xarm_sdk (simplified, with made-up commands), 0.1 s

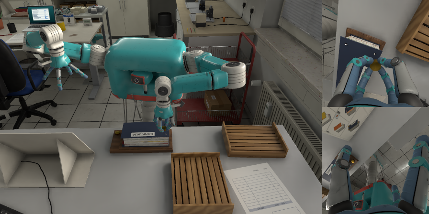R 357 -302 1063, -1 2 -100, -98 -19 1, 126, tips 0 -72 124, 96 0 109, 0 72 124, -96 0 109. L 405 162 880, 1 0 -100, 23 97 1, 19, tips 0 16 123, 15 0 123, 0 -16 123, -17 0 123. Base. Camera 1230 325 1583, -80 -17 -57, -19 98 -2
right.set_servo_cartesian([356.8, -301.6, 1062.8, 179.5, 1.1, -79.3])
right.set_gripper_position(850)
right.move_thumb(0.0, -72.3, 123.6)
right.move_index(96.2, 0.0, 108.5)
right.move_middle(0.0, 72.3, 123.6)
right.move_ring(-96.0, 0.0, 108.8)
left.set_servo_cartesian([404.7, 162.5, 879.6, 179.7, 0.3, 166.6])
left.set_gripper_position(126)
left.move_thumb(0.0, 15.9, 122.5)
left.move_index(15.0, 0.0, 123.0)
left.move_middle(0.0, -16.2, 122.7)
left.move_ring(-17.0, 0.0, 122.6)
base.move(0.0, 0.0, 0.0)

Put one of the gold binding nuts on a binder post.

right.move_thumb(0.0, -71.6, 123.7)
right.move_ring(-95.3, 0.0, 109.0)
left.set_servo_cartesian([403.4, 163.6, 879.7, 179.6, 0.3, 166.4])
left.set_gripper_position(29)
left.move_thumb(0.0, 4.2, 116.3)
left.move_index(-3.3, 0.0, 113.4)
left.move_middle(0.0, 2.4, 112.6)
left.move_ring(1.7, 0.0, 112.5)
base.move(0.0, 0.1, 0.0)
